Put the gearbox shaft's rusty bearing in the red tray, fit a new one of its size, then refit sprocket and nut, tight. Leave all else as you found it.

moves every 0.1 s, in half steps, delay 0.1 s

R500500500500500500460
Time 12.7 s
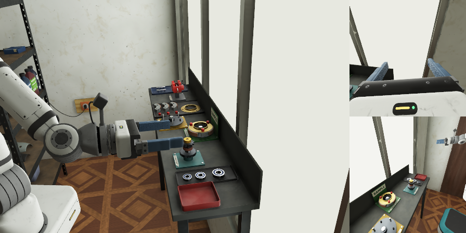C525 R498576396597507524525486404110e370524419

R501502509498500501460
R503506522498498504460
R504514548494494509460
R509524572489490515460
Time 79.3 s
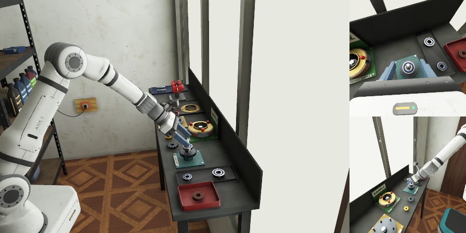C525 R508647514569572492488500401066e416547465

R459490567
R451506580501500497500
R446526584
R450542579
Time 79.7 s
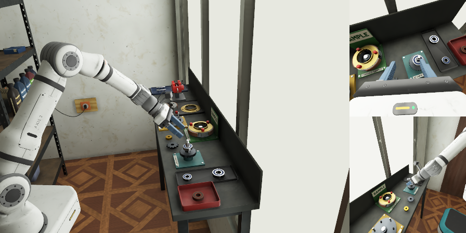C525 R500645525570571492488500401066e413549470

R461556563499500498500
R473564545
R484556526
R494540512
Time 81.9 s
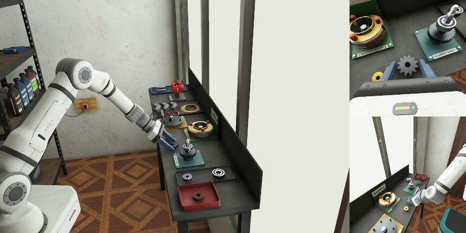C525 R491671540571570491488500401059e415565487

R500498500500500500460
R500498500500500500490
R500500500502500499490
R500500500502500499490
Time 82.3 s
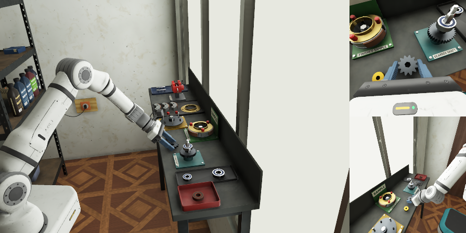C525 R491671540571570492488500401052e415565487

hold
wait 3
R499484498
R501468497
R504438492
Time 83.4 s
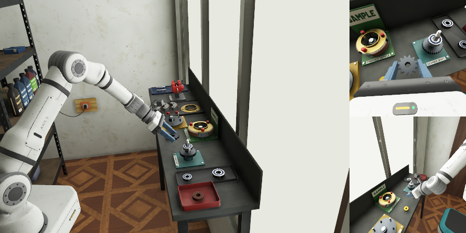C525 R494654534571570492488501401052e413553476

R549438423
R551458419
R547478424
R535500444
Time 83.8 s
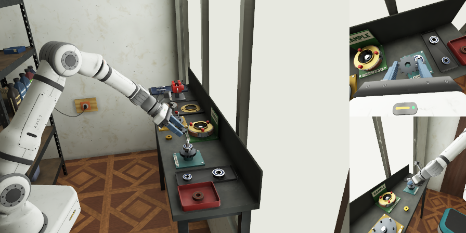C525 R504643519571570492488501401052e414546465

R522512468
R508512487
hold
hold
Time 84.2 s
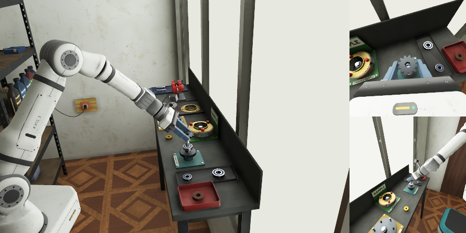C525 R508644513571570492488500401052e416546464

hold
R500500500
R500506500
R500518500
R500528500
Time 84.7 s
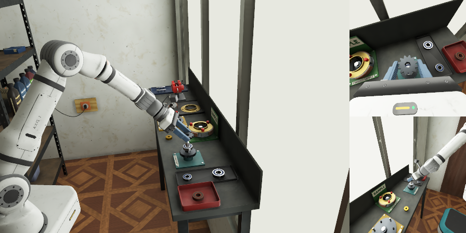C525 R508646513571570492488500401052e417547464

R500532500
R500530500
R497530499
R500524500
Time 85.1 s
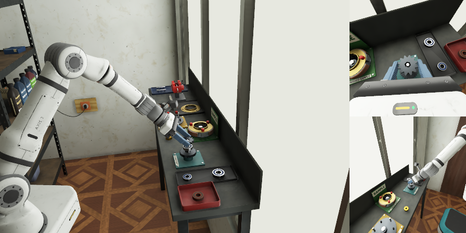C525 R508652513571570492488500401052e419550467

R500510500
hold
hold
R500504500499500503514
hold
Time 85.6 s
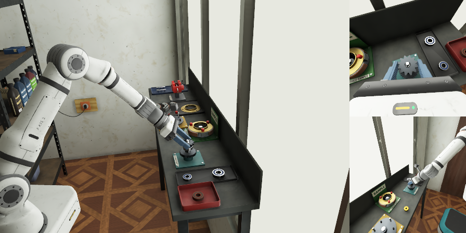C525 R508653513571570492488500401052e419550467

hold
hold
hold
hold
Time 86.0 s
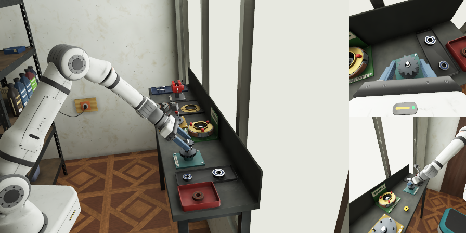C525 R508654513570571492488500401066e419550467

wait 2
R500486500500500500477
R498470501
R497456509
R490452521
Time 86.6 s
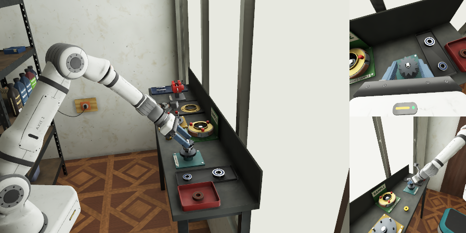C525 R508649513570571491488500401052e418549466

R481462547498492508500
R471476574498482518500
R470492597500474524500
R477506565497478524500
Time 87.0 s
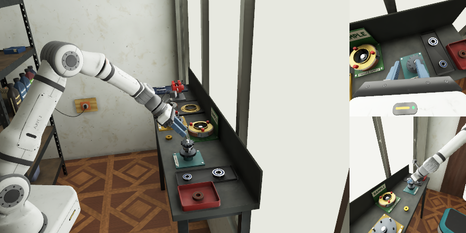C525 R504644523565576494495496400043e415548467

R486502529499486516500
hold
hold
hold
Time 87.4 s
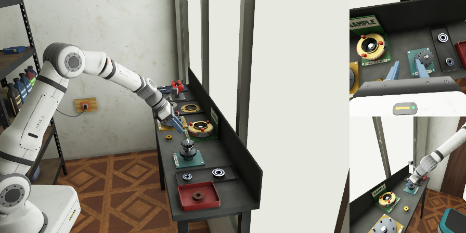C525 R501645529558582498503495400043e416549469

R497492509
R490484521498498501500
R482488541497492509500
R476502553495486518500
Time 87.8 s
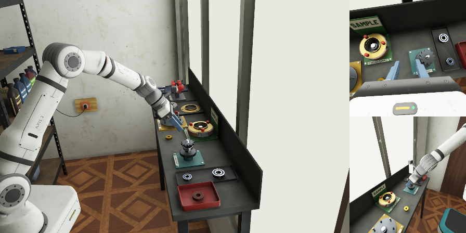C525 R499642532556583498505494400043e415550470

R473516560495480525500
R473520555493476529500
R475522551494476531500
R475524549494476531500
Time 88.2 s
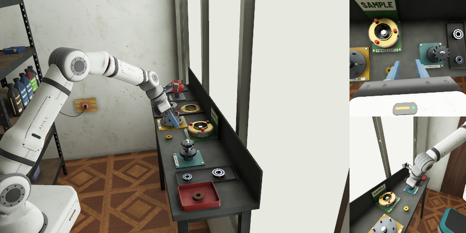C525 R494646544540592502521492403043e418556475

R476528546494476531500
R476528543494474531500
R477532540494474531500
R477536540494476531500
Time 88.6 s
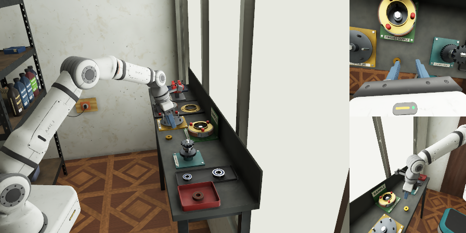C525 R489652553519598503539495408043e423565482

R477540538493478529500
R480544534494480526500
R486544522498486518500
R494536512500492510500
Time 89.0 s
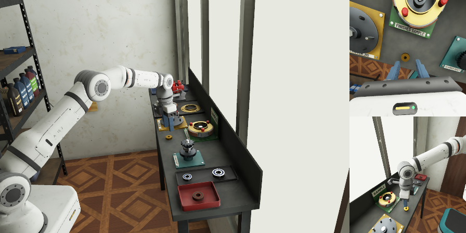C525 R485660559501600500552499415043e428579488

R498520504
hold
hold
hold
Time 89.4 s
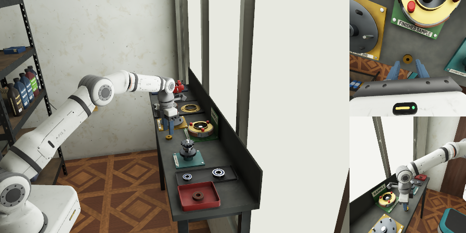C525 R485663560500600500553500415043e429581489

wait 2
R499510498
R499522498
R499534498
R500536500
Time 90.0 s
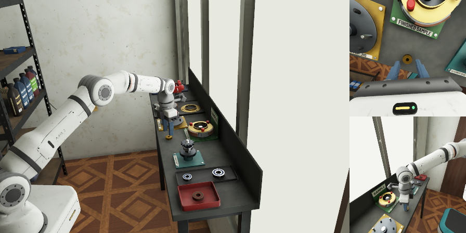C525 R485666560500600500553500415043e429582489

R500532500
R500526500
hold
R499504498
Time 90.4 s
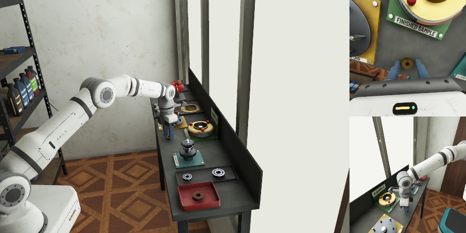C525 R485672560500600500553500415043e430584490

hold
R500500500500500500460
R500500500500500500460
R500500500500500500460
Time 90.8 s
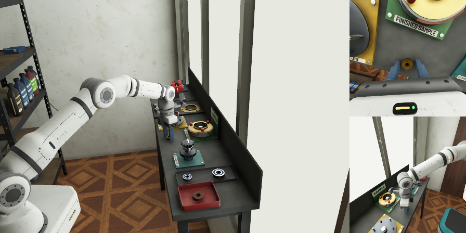C525 R485672560500600500553500415043e430584490

R500498500500500500466
hold
hold
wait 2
R499484498
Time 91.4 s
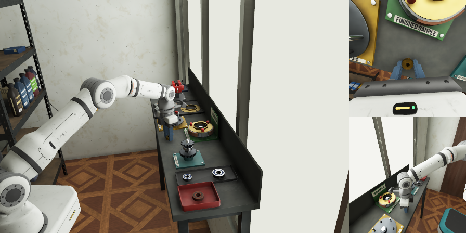C525 R485672560500600500553500415030e430584490

R503466493
R512442475
R522428451500502500500
R533422428500506500500
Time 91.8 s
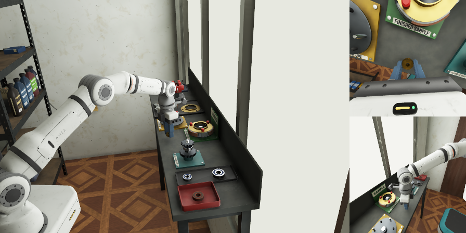C525 R486664557500600500553500415030e430581488

R537426413500510500500
R542436405498510501500
R543442404498510501500
R545450400498510501500
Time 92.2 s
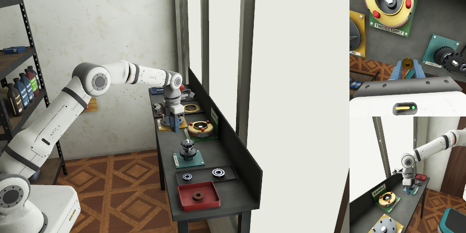C525 R494650539500600500548500412030e431568477

R544458399500510500500
R544472402500508500500
R541486411500508500500
R529506436
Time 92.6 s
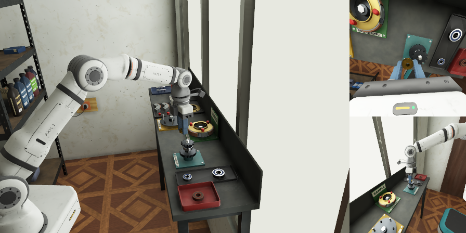C525 R504643518500600501541501409030e433558463

R517520464
R504518488
R501508497
R500498500499500498500
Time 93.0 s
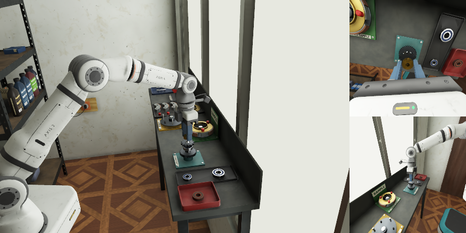C525 R506646513500600500541500409030e434558462

hold
hold
R500506500
R500512500
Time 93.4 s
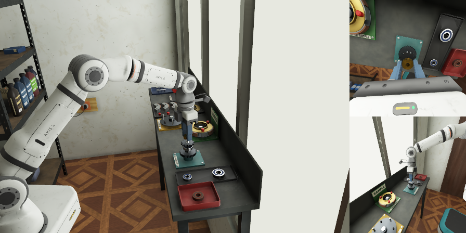C525 R506646513500600500541500409030e434558462

R500516500
R500514500500508500500
R499508498500544500500
R499504498500584500500
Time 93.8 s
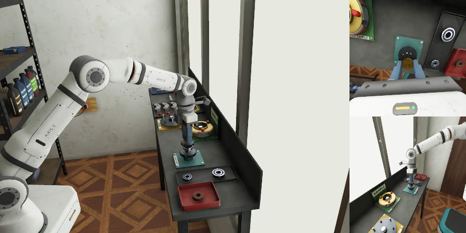C525 R506649513500600500531500405030e435559462

R499504498500608500500
R501502497500612500500
R501502497500614500500
R501502497500614500500
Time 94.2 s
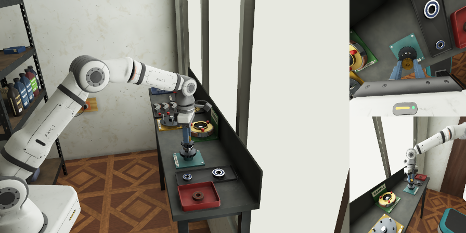C525 R506649513500600500458500409030e435559462

R501502497500614500500
R499502496500614500500
R499502496500614500500
R499502496500614500500
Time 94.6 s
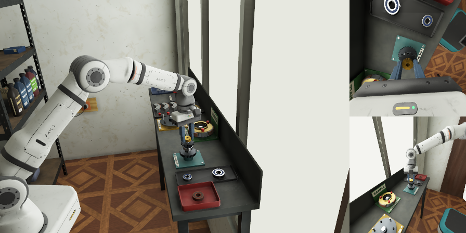C525 R506649514500600500406500466030e435559462

R499502496500614500500
R498502497500616500500
R498502497500616500500
R498502497498614501500
